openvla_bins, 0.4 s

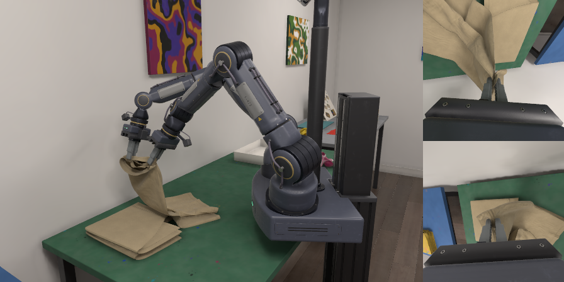R -317 60 1292, -23 97 3, 52 10 85, 9. L -223 76 1234, -52 82 23, -52 -10 -85, 7. Base. Camera 1416, -2 -97 -24

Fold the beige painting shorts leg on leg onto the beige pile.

115 155 113 115 126 136 14 114 155 113 115 126 136 15 128 128 128
